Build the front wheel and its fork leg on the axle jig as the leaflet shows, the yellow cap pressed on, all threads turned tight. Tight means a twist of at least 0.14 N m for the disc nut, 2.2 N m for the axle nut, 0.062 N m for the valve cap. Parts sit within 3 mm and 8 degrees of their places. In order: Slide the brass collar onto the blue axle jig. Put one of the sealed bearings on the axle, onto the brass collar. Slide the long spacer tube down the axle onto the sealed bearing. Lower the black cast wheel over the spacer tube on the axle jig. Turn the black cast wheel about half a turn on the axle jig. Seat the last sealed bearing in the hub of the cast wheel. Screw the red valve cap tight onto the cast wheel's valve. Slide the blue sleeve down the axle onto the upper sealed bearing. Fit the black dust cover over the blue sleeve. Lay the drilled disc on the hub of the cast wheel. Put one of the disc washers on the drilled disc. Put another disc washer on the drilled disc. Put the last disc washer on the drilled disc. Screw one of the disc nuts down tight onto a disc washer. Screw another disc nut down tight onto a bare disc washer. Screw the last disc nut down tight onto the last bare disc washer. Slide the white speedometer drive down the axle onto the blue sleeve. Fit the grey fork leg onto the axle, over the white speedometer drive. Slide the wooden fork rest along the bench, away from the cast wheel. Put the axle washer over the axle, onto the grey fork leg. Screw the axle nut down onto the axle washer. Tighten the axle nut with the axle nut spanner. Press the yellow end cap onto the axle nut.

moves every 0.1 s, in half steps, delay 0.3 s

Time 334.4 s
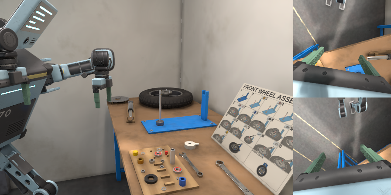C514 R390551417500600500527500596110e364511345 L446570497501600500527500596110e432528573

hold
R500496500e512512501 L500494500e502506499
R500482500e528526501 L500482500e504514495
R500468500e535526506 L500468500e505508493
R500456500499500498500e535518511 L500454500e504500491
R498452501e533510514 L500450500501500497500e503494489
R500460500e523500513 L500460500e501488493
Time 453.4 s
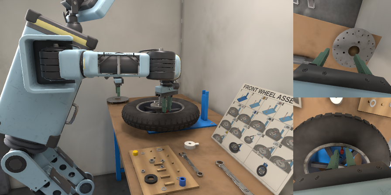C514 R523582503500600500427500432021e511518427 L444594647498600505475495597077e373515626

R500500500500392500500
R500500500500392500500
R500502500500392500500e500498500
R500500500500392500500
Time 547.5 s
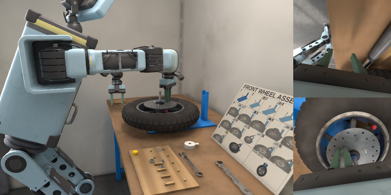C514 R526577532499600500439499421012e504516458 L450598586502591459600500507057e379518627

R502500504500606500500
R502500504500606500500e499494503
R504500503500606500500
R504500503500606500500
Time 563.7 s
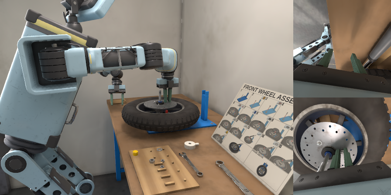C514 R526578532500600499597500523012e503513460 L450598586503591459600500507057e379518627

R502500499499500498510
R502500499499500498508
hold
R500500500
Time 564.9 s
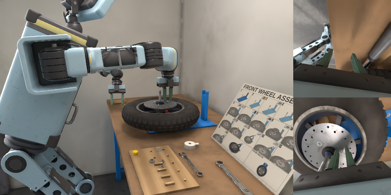C514 R526577532501600499594500534020e503512459 L450598586503591459600500507057e379518627

R500500500500392500500
R498498501500392500500
R500500500500392500500
R500502500500392500500e500500500
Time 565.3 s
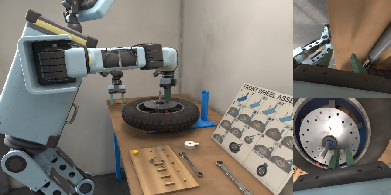C514 R527577532501600499539500592020e503513459 L450598586502591459600500507057e379518627

R500500500500392500500
R500498500500392500500
R500502500500392500500
R500500500500392500500e499500498
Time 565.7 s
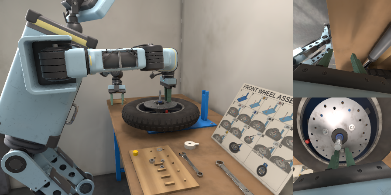C514 R526577532501600500459500591020e504514458 L450598586503591459600500507057e379518627

R500500500500392500500
R500500500500392500500
R498502501500392500500e498502501
R500500500500392500500
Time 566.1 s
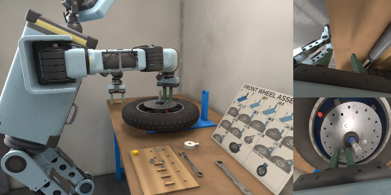C514 R526577532500600500405500532020e504515458 L450598586502591459600500507057e379518627

R500498500502392499500
R500500500502392499500e501500497
R500500500500392500500
R500500500499392498500
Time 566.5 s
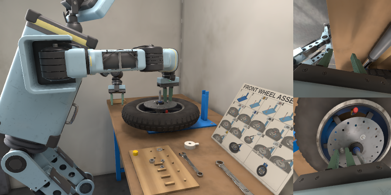C514 R526577532499600500412499452020e504515459 L450598586503591459600500507057e379518627

R500502500500392500500e498500501
R500500500500392500500
R500500500500398500500
R499506498500422500500
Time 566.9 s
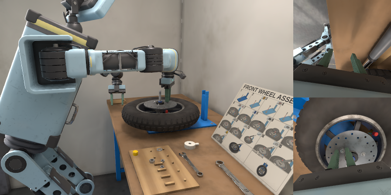C514 R526577532499600499476499403020e503516459 L450598586502591459600500507057e379518627

R502510499500452500500
R502506499500476500500
hold
R500500500
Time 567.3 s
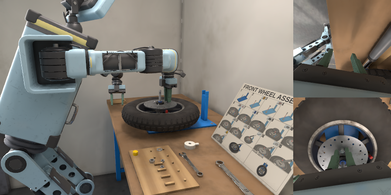C514 R526577532499600498546499411020e503517459 L450598586503591459600500507057e379518627

R500500500500502500480
hold
hold
R500500500500500500500
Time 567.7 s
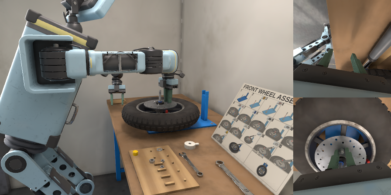C514 R526578532499600498556499417020e503518459 L450598586503591459600500507057e379518627

R500500500500508500500
R500500500500546500500e500494500
R500500500500586500500
R500500500500604500500
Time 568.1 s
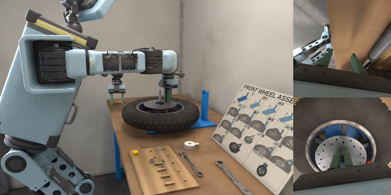C514 R526578532499600498555499416012e503518459 L450598586503591459600500507057e379518627

R500500500500608500500e501496497
R500500500500608500500
R500500500500608500500
R501500502500608500500e501496497
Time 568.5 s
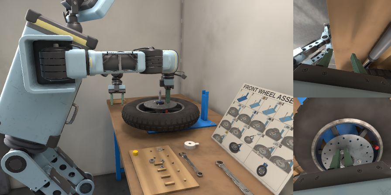C514 R526578532499600499493499400012e503517459 L450598586502591459600500507057e379518627

R501500502500608500500
R501500502500608500500
R501500502500608500500e500494500
R501500502500608500500
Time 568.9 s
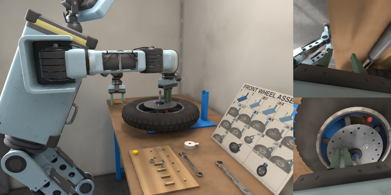C514 R526578532499600500422499437012e504517458 L450598586502591459600500507057e379518627

R502500504500608500500
R504500503500608500500e499494503
R504500503500608500500
R504500503500610500500
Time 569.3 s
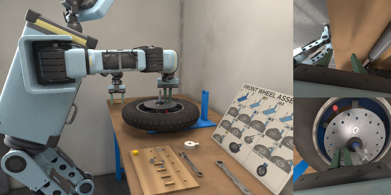C514 R526578532500600500401500514012e504516458 L450598586503591459600500507057e379518627

R504500503500610500500e498494501
R504500503501608497500
R503500501499608498500
R504500500500608500500e499494503
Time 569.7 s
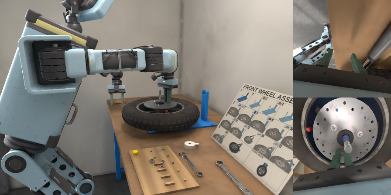C514 R526578532500600500444500583012e504516458 L450598586503591459600500507057e379518627

R504500500500608500500
R504500500499608498500
R504500500499610498500e498494505
R504500500499610498500
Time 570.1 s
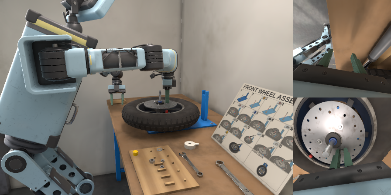C514 R526578532500600499522501597012e503514459 L450598586503591459600500507057e379518627

R504500500499602498500
R503500501502564499500
R501500502502524499500
hold
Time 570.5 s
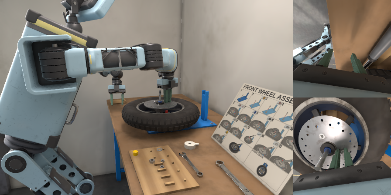C514 R526578532500600498586501551013e503513459 L450598586502591459600500507057e379518627

hold
R503500501500500500510
R503500501500500500507
hold
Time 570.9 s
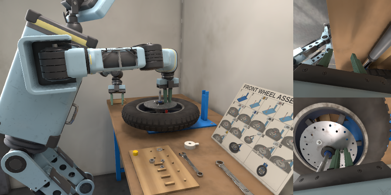C514 R526578532500600498594500533013e503514459 L450598586503591459600500507057e379518627

hold
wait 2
R500490500
R500476496500496500500
R496468480500484500500e509472470
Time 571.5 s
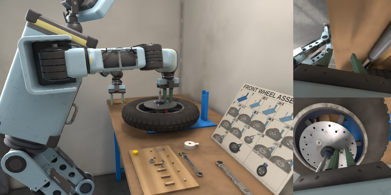C514 R526578532500600498594500533020e503514459 L450598586503591459600500507057e379518627

R494468458500468500500e518470449
R492482434500448500500e525480423
R488500414500434500500e527490406
R486506406502426499500e522494397
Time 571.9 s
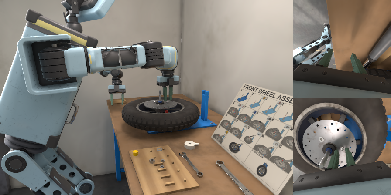C514 R526574530501600498592500538020e504510457 L450598586503591459600500507057e379518627

R485510404500424500500e514498395
R485510404500426500500e508502400
R487512403500426500500e501502400
R487510403500424500500
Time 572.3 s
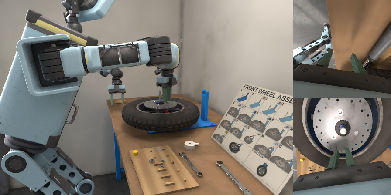C514 R524573512502600500565499576020e510507437 L450598586503591459600500507057e379518627

R486512406498424501503
R484518406498426501500
R487522407500428500500
R486532410498430501500e475512418
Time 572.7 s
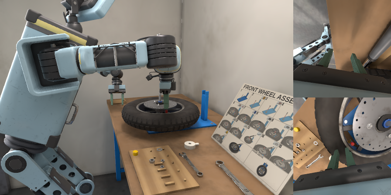C514 R521575491502600501512499599020e510508414 L450598586503591459600500507057e379518627

R487542412498432501500e471514425
R489548415500432500500e467518425
R487550416500434500500e464522433
R487548416497434499500e462520437
